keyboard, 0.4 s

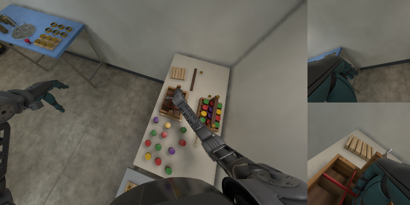R 201 872 380, 1 100 7, 34 -7 94, 0, tips 15 38 124, 24 54 125, 6 54 126, -10 43 56. L -411 432 178, 0 100 0, 18 0 -98, 96, tips 15 12 123, 21 -106 124, 4 -106 125, -13 -107 122. Base. Camera 1722, 0 94 34, 100 0 0

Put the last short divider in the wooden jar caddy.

R> z13 thumb 0 -5 0 index 0 6 0 middle 0 7 0 ring 0 -1 5
